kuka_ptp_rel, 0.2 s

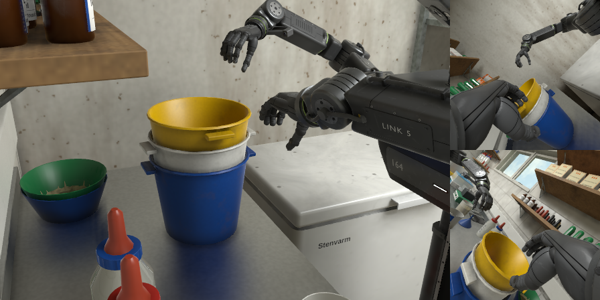R joints 83 117 -55 112 146 -60 -40, 346 -416 387, 42 30 -86, 68 52 52, 48, tips 13 9 104, 18 69 105, 4 69 106, -11 70 102, -23 72 92. L joints 114 38 -96 116 134 -26 -30, 401 -71 328, 7 -48 -88, 2 88 -48, 48, tips 12 -9 104, 17 -70 105, 3 -69 105, -11 -70 103, -23 -71 92. Torso joints 746. Camera 776 597 607, -33 -86 -38, -93 36 0

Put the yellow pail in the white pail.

END
